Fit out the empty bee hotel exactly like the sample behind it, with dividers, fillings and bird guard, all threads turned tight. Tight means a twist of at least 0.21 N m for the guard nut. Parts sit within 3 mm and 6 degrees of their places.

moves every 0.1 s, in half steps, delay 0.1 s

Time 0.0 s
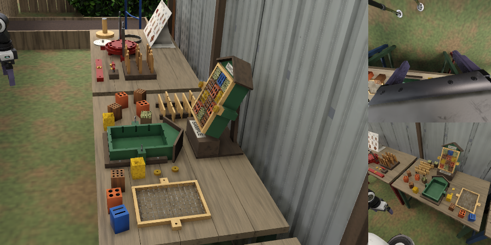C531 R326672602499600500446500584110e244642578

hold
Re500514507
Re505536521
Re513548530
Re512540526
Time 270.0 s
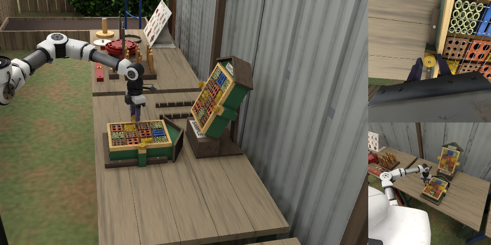C531 R452722624500600500570500429037e366646644

R500500500500374500500
R500500500500374500500
R500500500500374500500e502486496
R500498500500374500500
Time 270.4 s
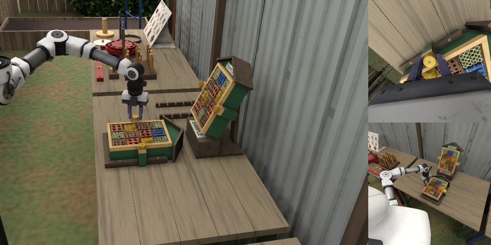C531 R452722625500600500600500510037e367643643

R500500500500374500500
R500500500502382499481
R500500500500422500500
R500500500500468500500
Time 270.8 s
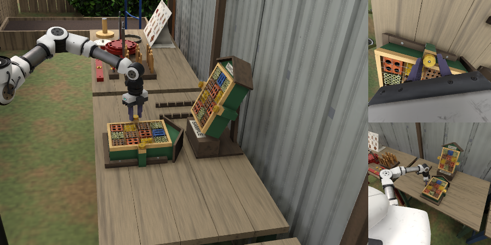C531 R452722624500600500565500576037e368640642

hold
hold
hold
R500500500500508500500
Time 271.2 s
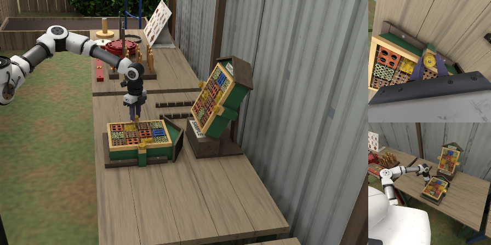C531 R452722624500600500554500584028e368639642

R500500500500550500500
R500500500500596500500
R500500500500620500500
R500500500500626500500
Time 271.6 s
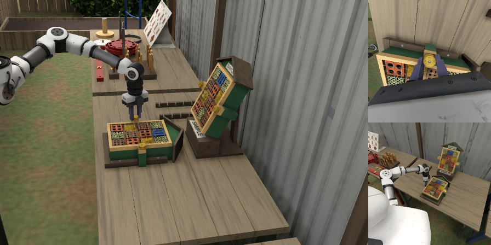C531 R452722624500600500590500544028e367642643

R500500500500626500500
R500500500500626500500
R500500500500626500500
R500500500500626500500
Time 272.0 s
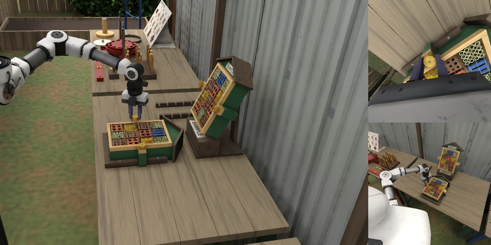C531 R452723624500600500595500468028e366645644

R500500500500626500500
R500500500500626500500
R500500500501626502500
R500500500501626502500e498522504
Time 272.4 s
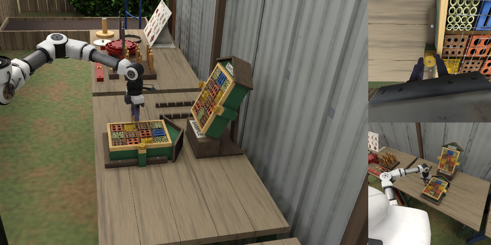C531 R452723625500600500524500403028e366649645

R500500500500626500500
R502500499500626500500
R502500499500626500500
R502502499500628500500
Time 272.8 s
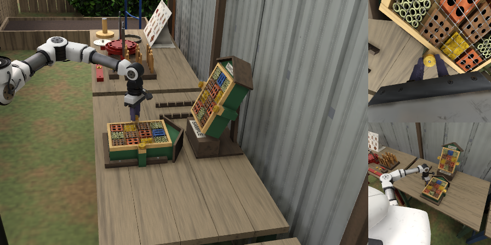C531 R452723625500600501449501414028e365652646

R502502499500628500500
R500502500498626501500
R500502500498626501500
R500502500500626500500
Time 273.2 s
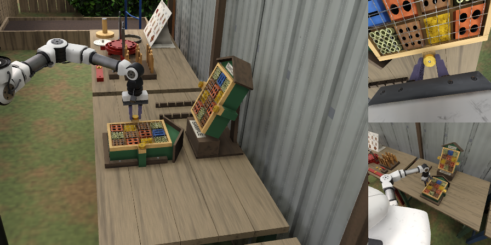C531 R452723625500600500401500486028e365654646

R502502499500626500500
R502502499500626500500
R500502500500626500500
R500502500500626500500
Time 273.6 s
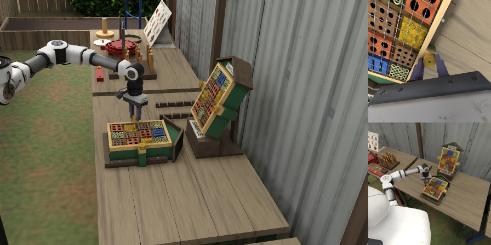C531 R452723625500600500435500576028e365656646

R500502500500626500500
R500502500500618500500
R500502500500578500500
hold
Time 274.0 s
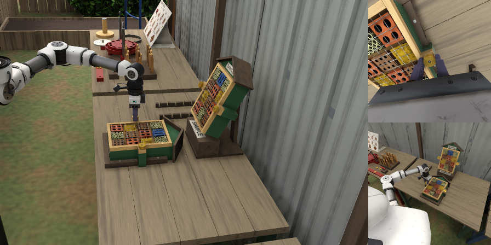C531 R452723625500600500506500600028e365657646

R500502500500506500500
hold
hold
R500502500500498500510
R500502500500498500508
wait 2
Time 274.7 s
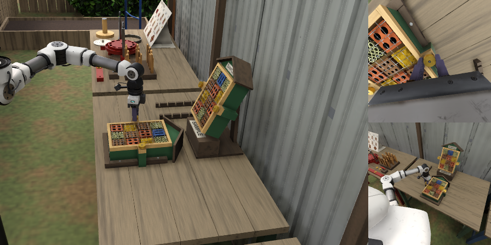C531 R452723625500600500509500600028e365657646

hold
R500500500
R500498500500492500500
R500498500500454500500
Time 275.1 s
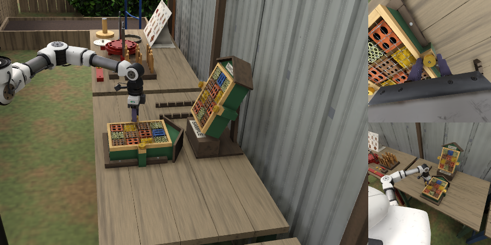C531 R452723625500600500508500600036e365657646

R500498500500410500500
R500500500500386500500
R500500500500382500500
R500500500500382500500e500500500
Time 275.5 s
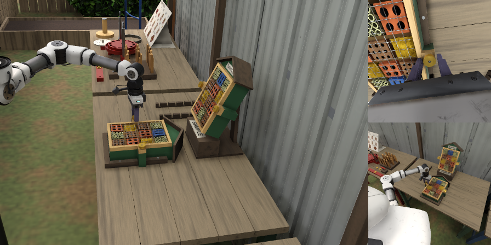C531 R452723625500600500458500591036e365656646

R500500500500382500500
R500502500500382500500
R500500500500382500500
R500500500500380500500
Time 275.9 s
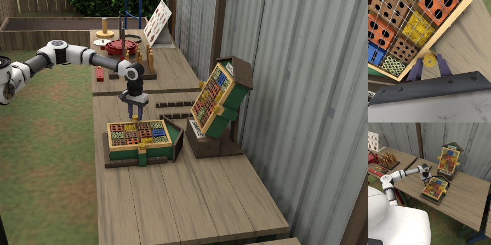C531 R452723625500600501404500530036e365655646

R500500500500380500500
R500500500500382500500
R500500500500382500500
R500500500500382500500
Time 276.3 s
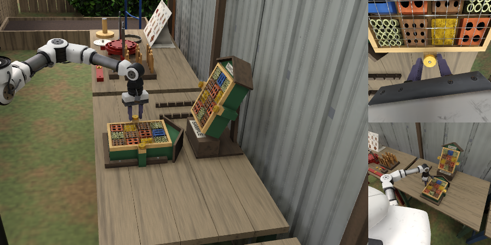C531 R452723625500600500420500440036e366653646

R500500500500380500500
R500500500502380499500
R500498500502390499481
R500500500500428500500
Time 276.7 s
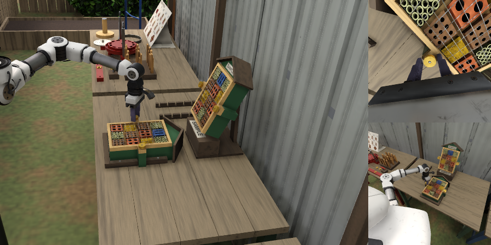C531 R452723625500600500482500402036e366651645

R500500500
hold
hold
hold
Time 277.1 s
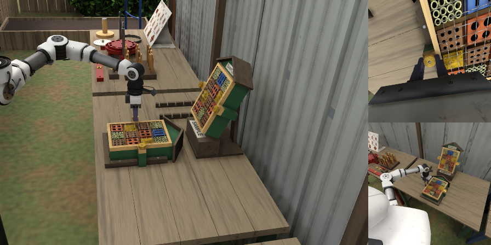C531 R452723625500600500513500401027e366650645

R500500500500508500500
R500500500500546500500
R500500500500590500500
R500500500500616500500
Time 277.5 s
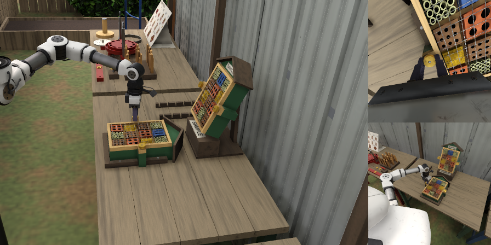C531 R452723625500600501482500402027e366651645

R500500500500620500500
R500500500500620500500
R500500500500620500500
R500500500500620500500
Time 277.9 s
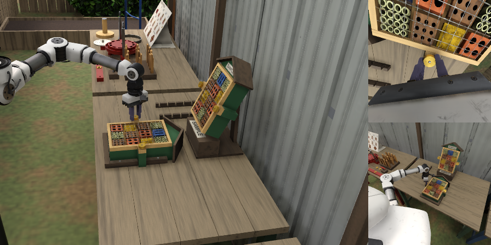C531 R452723624500600501414500448027e366653646

R500500500500620500500
R500500500500620500500
R500500500500618500500
R500500500500600500500
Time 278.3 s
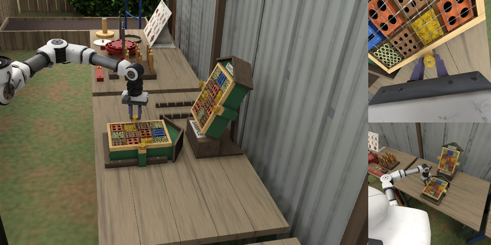C531 R452723624500600500404500529027e365655646

R500500500500578500500
R500500500500558500500
R500500500500542500500
R500500500500524500500
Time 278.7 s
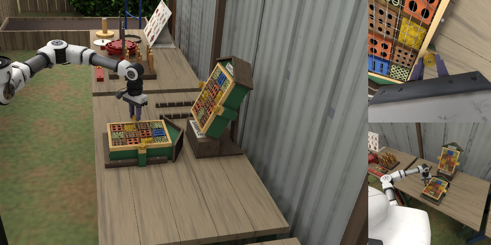C531 R452723625500600500424500565029e365656646

hold
hold
R500500500501502502511
hold
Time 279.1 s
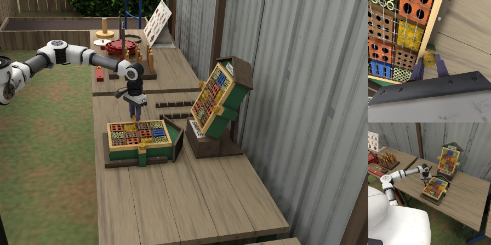C531 R452723625500600500428500569028e365656646

hold
hold
hold
hold
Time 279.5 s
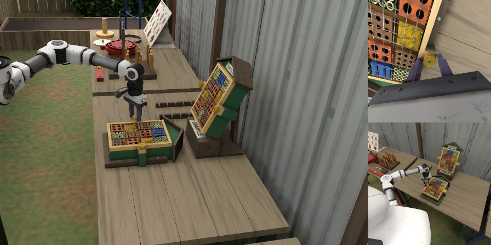C531 R452723625500600501428499570040e365656646

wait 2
R500490500
R500474500
R500452500
R497434500500500500540
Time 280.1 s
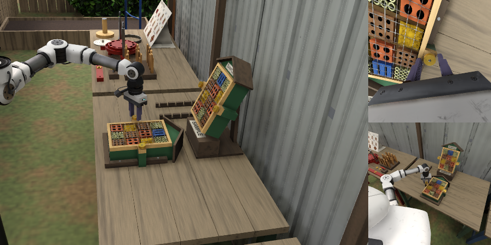C531 R452721625500600501428499570040e365654646

R485420496
R467414492
R444422489
R428436483
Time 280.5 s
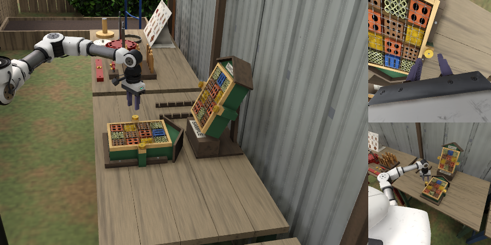C531 R449705624500600501429499570040e362646646

R425454483e435482513
R434466484e441490511
R452478488497500500500e458492506
R467486492
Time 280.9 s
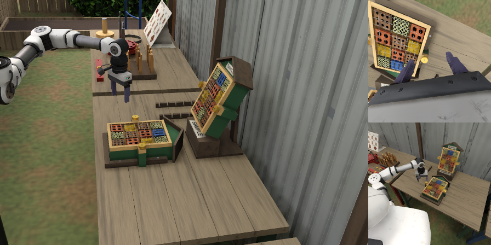C531 R435695620500600501429499570080e349641649

R482494496
R494498499
hold
hold
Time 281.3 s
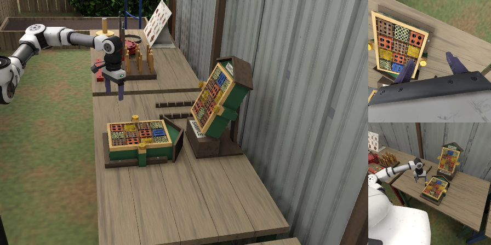C531 R430693619500600500429500570080e345640649

hold
hold
hold
hold
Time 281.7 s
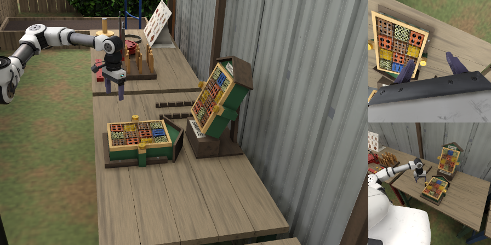C531 R430693619500600500429500570080e345640649

hold
hold
hold
hold
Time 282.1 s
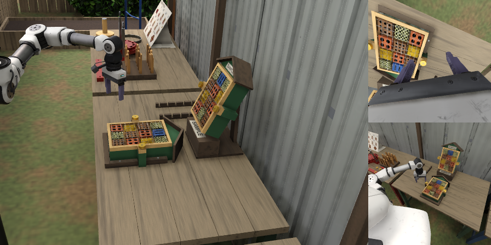C531 R430693619500600500429500570080e345640649

done
